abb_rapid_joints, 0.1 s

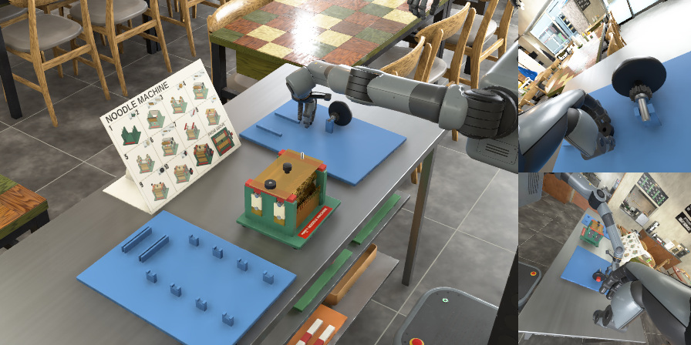R joints 122 110 -104 106 139 -80 -51, 467 -359 344, 0 -1 -100, 33 94 -1, 31, tips 17 23 123, 26 70 125, 6 70 125, -15 70 121. L joints 88 22 -101 51 134 -37 -42, 690 -29 28, 0 0 -100, -38 92 0, 21, tips 16 -26 123, 25 -64 124, 6 -63 124, -14 -59 121. Torso joints 641. Base. Camera -262 1582 1172, 47 -66 -59, -81 -58 0
T_ROB_R: MoveAbsJ [121.8,109.8,-103.7,105.8,139.2,-79.9,-51.3], vmax, fine, tool0;
T_ROB_R: g_MoveTo 30.6;
T_ROB_R: Set_thumb [16.7,23.2,123.3];
T_ROB_R: Set_index [25.7,70.4,124.5];
T_ROB_R: Set_middle [5.6,70.3,124.7];
T_ROB_R: Set_ring [-14.7,70.4,121.2];
T_ROB_L: MoveAbsJ [87.8,22.5,-101.0,51.3,134.0,-36.6,-41.9], vmax, fine, tool0;
T_ROB_L: g_MoveTo 20.9;
T_ROB_L: Set_thumb [16.2,-26.2,122.8];
T_ROB_L: Set_index [25.1,-63.9,124.0];
T_ROB_L: Set_middle [5.6,-63.2,124.0];
T_ROB_L: Set_ring [-13.7,-59.2,121.2];
Set_torso [640.5];
Set_base [0.0,0.0,0.0];

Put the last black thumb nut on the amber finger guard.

T_ROB_R: MoveAbsJ [121.8,109.9,-103.6,105.9,139.1,-80.0,-51.2], vmax, fine, tool0;
T_ROB_R: Set_thumb [16.7,23.4,123.3];
T_ROB_R: Set_index [25.7,70.5,124.0];
T_ROB_R: Set_middle [5.6,69.9,124.7];
T_ROB_R: Set_ring [-14.6,69.9,121.2];
T_ROB_L: MoveAbsJ [89.5,24.3,-101.2,54.2,133.8,-36.4,-40.3], vmax, fine, tool0;
T_ROB_L: g_MoveTo 5.2;
T_ROB_L: Set_thumb [19.6,-55.7,112.9];
T_ROB_L: Set_index [24.1,-47.1,118.6];
T_ROB_L: Set_middle [5.6,-54.3,120.6];
T_ROB_L: Set_ring [-13.2,-58.8,121.2];
